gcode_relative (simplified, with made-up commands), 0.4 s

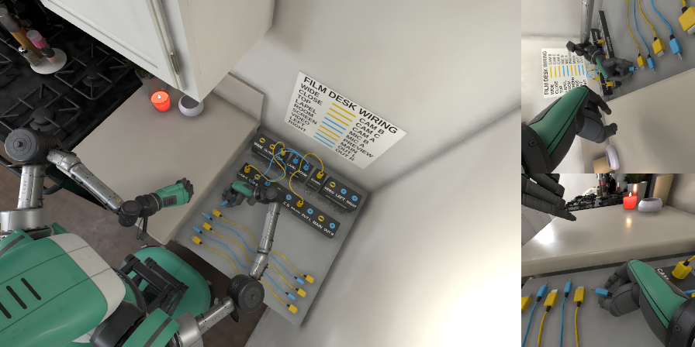R 545 -98 13, -62 26 -74, 38 92 1, 9, tips 16 30 124, 16 64 125, 6 43 75, -10 40 66, -22 39 59. L 478 36 135, 62 41 -67, -54 84 1, 10, tips 15 -30 124, 15 -65 125, 7 -44 74, -10 -40 66, -21 -39 59. Base. Camera 352 -287 1028, 34 13 -93, 56 -82 8

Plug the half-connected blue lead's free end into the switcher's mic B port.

T1 G91 G1 X-0.2 Y0.0 Z-0.6 A0.0 B0.0 C0.0 S0.0
T1 M100 (thumb) 2.4 23.8 -8.4
T1 M100 (index) 3.9 -22.5 -8.3
T1 M100 (middle) 0.0 0.0 -2.6
T1 M100 (ring) 0.0 -0.1 -2.8
T1 M100 (little) 0.8 0.0 -3.0
T2 G91 G1 X0.0 Y0.0 Z0.0 A0.0 B0.0 C0.0 S9.8
